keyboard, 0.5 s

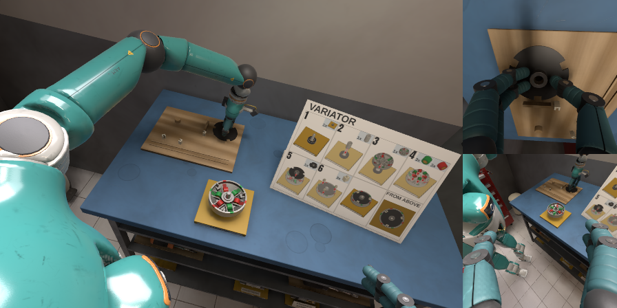R 191 356 63, -49 50 71, 84 5 55, 126, tips 0 -75 146, 12 74 147, -12 74 147. L 72 651 695, -12 99 6, -24 3 -97, 29, tips 0 23 146, 12 -23 147, -12 -22 147. Base. Camera 687, 10 75 66, 99 -14 0

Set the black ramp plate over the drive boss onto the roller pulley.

L> x24 thumb 0 -8 -2 index 0 8 -1 middle 0 9 -2
